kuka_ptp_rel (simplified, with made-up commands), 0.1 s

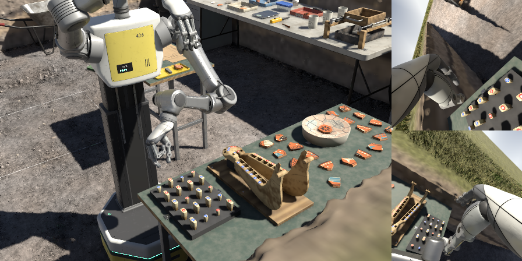R joints 117 38 -62 89 -96 101 -105, 529 55 604, 0 0 -100, 100 0 0, 104, tips 9 -10 133, 25 112 135, 7 113 135, -11 113 131. L joints 44 18 -54 113 32 -74 -12, 576 -90 184, 42 4 -91, -10 100 0, 13, tips 15 -30 134, 17 -71 136, 7 -47 80, -11 -43 72. Torso joints 811. Base. Camera 1727 -537 1055, -76 39 -52, 48 88 -5

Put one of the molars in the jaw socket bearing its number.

L: PTP_REL {A1 -0.92, A2 -0.08, A3 -0.66, A4 -0.98, A5 -0.84, A6 1.40, A7 -0.48}
L: GRIP(13.5)
